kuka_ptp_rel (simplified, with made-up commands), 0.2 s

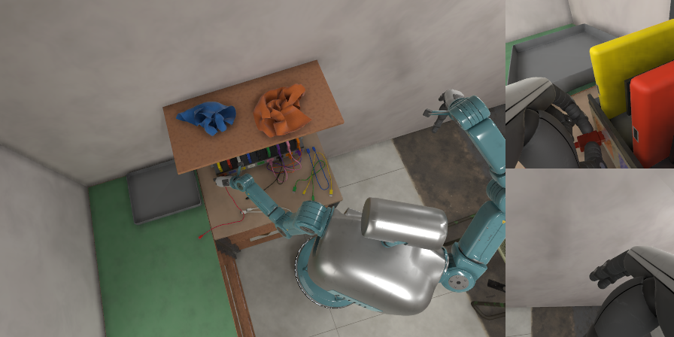R joints 136 6 -80 61 -90 102 -125, 472 -23 654, 0 0 -100, 100 0 0, 96, tips 15 -12 123, 21 106 124, 4 106 125. L joints -1 10 66 87 -17 -53 77, 165 728 27, 38 30 -87, 59 -81 -3, 3, tips 17 -34 106, 19 -60 108, 6 -45 63. Torso joints 407. Base. Camera -202 248 1653, 27 21 -94, 39 -92 -9

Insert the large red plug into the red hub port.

R: PTP_REL {A1 -0.02, A2 -0.05, A3 -0.02, A4 -0.09, A5 -0.02, A6 -0.02, A7 -0.05}
L: PTP_REL {A1 -0.18, A2 -0.13, A3 0.61, A4 -0.02, A5 1.78, A6 1.02, A7 0.12}
L: GRIP(0.0)
